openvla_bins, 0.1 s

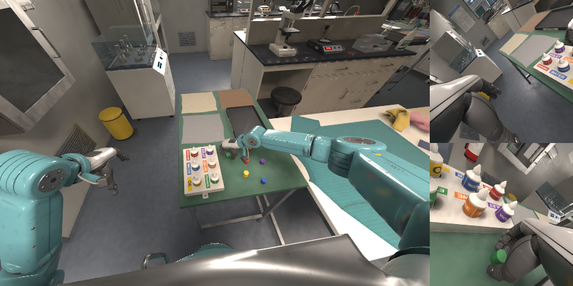R 67 65 738, 0 65 76, -81 -44 38, 31, tips 15 23 124, 21 67 126, 4 69 125. L -298 95 451, 0 64 77, 14 76 -64, 96, tips 15 12 123, 21 -106 124, 4 -106 125. Base. Head -8 50. Camera 1426, 0 -64 -77

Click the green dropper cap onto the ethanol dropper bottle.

128 128 128 128 128 128 60 128 129 128 128 127 128 128 127 128 128 128 128 128 128 128 255 128 128 128 128 128 128 128 128 128 128 128 128 128 128
